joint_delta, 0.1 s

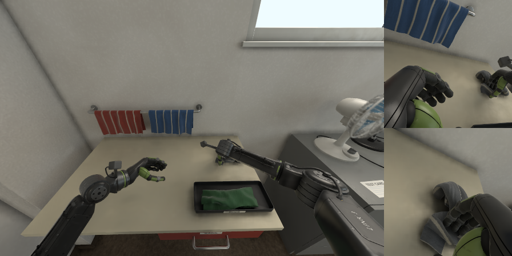R joints 66 29 -79 81 30 -76 82, 612 -169 811, 4 -1 -100, 91 -40 4, 43, tips 15 18 124, 21 76 125, 4 76 125, -13 77 122, -27 79 110. L joints 5 35 -7 125 59 -54 53, 443 120 932, 8 -86 -50, -100 -9 -1, 46, tips 15 -16 124, 21 -78 126, 4 -77 125, -13 -78 121, -27 -80 109. Torso joints 392. Base. Head 0 34. Camera 111 0 1379, 82 0 -57, 0 -100 0

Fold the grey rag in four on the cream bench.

R496499499497496504502501t500499500i500500500m500500500r500500500l500500500 L500500500500500500500499t500500500i500500500m500500500r500500500l500500500 B500500500
